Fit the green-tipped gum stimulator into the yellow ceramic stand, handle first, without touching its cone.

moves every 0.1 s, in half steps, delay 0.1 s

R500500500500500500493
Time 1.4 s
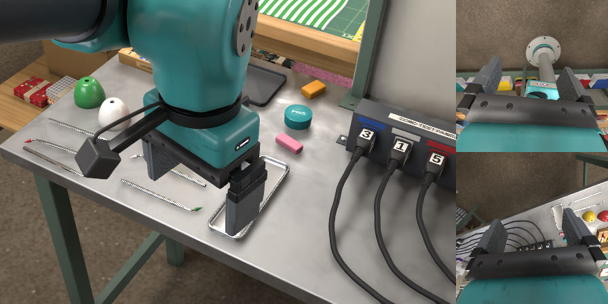C542 R495605350500600500426500568094 L387603427500600501573500432094

R497504510500494500500
R494512525500484500487
R489522544500472500500
R484530561500462500493
R479536574500452500500
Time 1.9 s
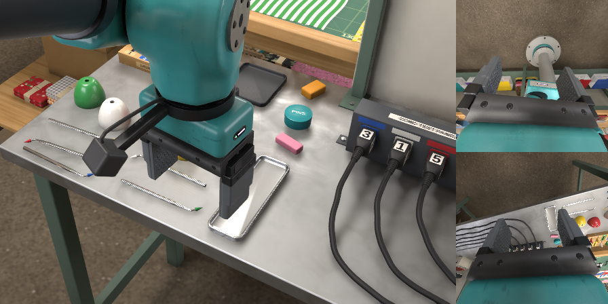C542 R493610359500600500415500552073 L387603427500600501573500432094

R477544584502446499493
R477550584502444499500
R477550584502442499493
R478554583500442500500
R478558583500442500493
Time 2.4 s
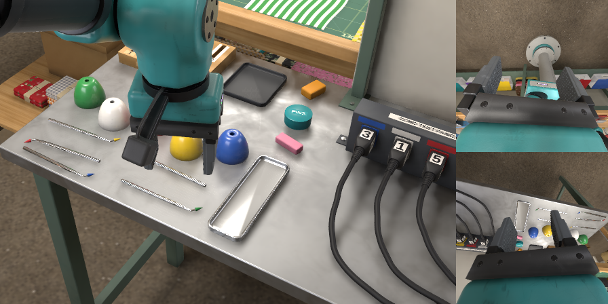C542 R488621380500600500400500506059 L387603427500600501573500432094

R479562580503444500500
R479566574503444500492
R480572572502442499500
R480574566502442499500
R484580558500442500500
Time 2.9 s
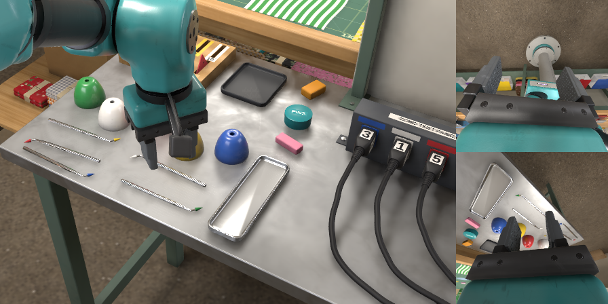C542 R482639401500600501412500453044 L387603427500600501573500432094

R488588550501442502500
R490588539501446502500
R492580526502452499500
R497566515502462499500
R499548506500474500500
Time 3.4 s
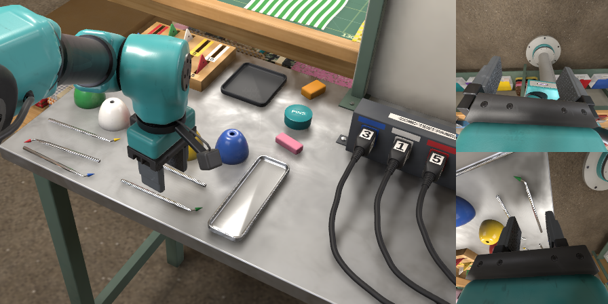C542 R479662412499600500446500416044 L387603427500600501573500432094

R500526500500486500500
R500512500
R500502500503498500500
hold
R500498500500500500500
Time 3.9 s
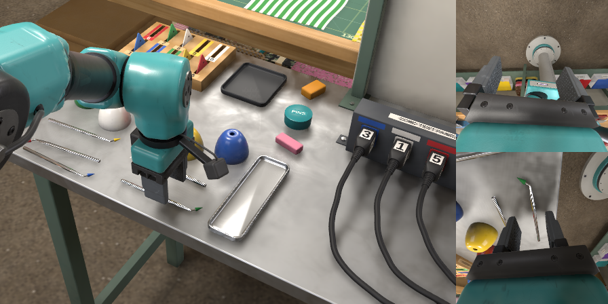C542 R479667412498600501454500411044 L387603427500600501573500432094

hold
R500500500500500500474
R494506502500502500500
R484514502500504500500
R480522503500504500500
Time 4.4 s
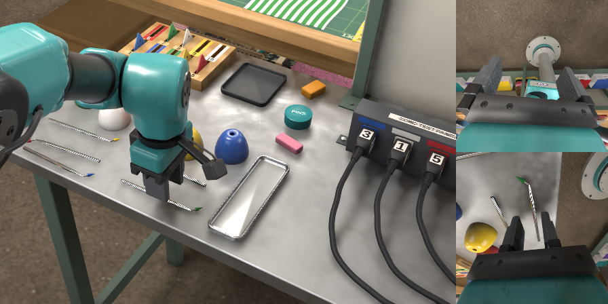C542 R478668412498600501453500412022 L387603427500600501573500432094

R486526501499504498500
R493524501
R498516501
R500510500
hold
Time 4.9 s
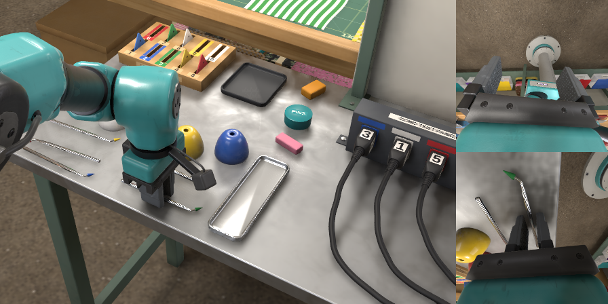C542 R476673413499600500451500413018 L387603427500600501573500432094

hold
R500500500501500502483
hold
R500500500500500500500
hold
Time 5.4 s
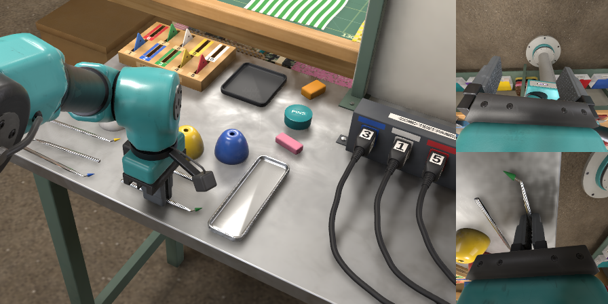C542 R476673412498600501451500413006 L387603427500600501573500432094

hold
hold
R501488502499498493500
R502474506499496486500
R503452510497492477500
R505440513497488470500
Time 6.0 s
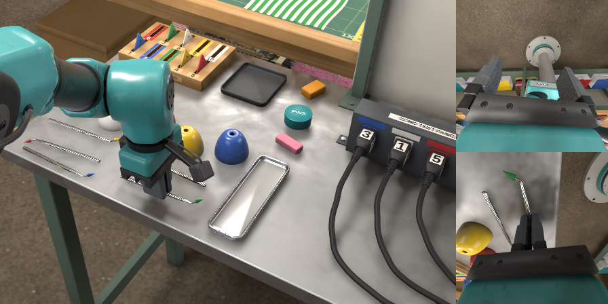C542 R476669413506600500453503412005 L387603427500600501573500432094

R503434520496486465500
R504442525496486465500
R504448528497486464500
R505450529497486464500
R503456533497486464500
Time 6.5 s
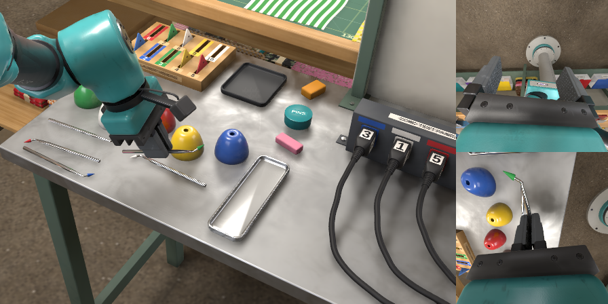C542 R477653419538593499468512406005 L387603427500600501573500432094

R503460536497486464500
R501466537497486464500
R500468538496486465500
R498474537495486464500
R498478537497486464500
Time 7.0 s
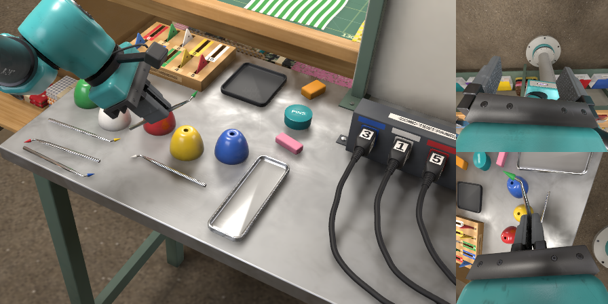C542 R477643429565576503486516402005 L387603427500600501573500432094

R497482538497486464500
R494486538497486464500
R493488536497484464500
R493492533496486465500
R492496529496486465500
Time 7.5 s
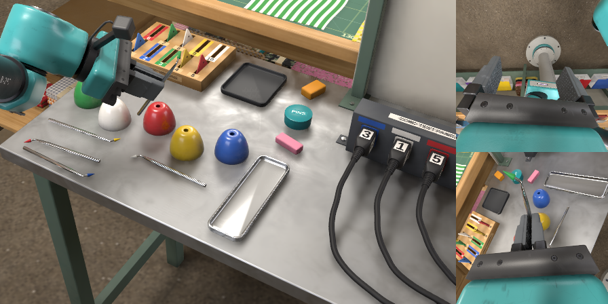C542 R476639440586550512505515401005 L387603427500600501573500432094

R489500529497486464500
R488502524497486464500
R486504521497486464500
R485506517496486465500
R483508514497486467500
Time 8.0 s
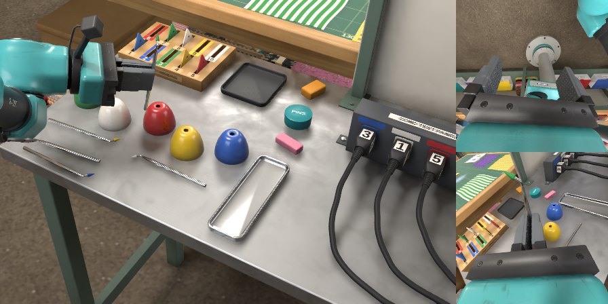C542 R473639447595519523522507403005 L387603427500600501573500432094

R486508508498488471500
R490506503498492478500
R496504501
R498502501
R500500500500500500500
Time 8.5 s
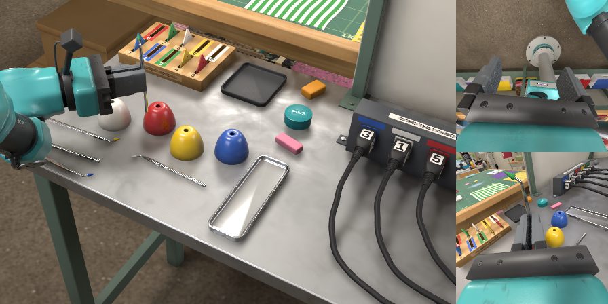C542 R470640448595502530530500405005 L387603427500600501573500432094

hold
R503498498
R518500494
R533500487
R546502482
R554504478
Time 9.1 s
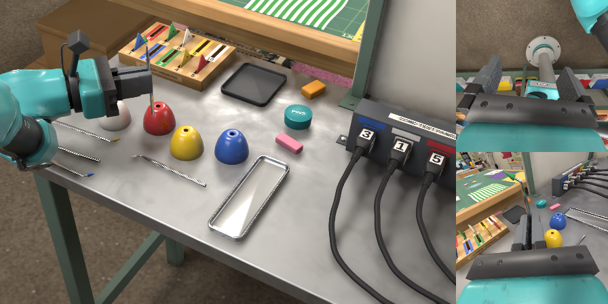C542 R473640447595502530530500405005 L387603427500600501573500432094

R553510477
R545510480
R530510487
R515508493
R506508498
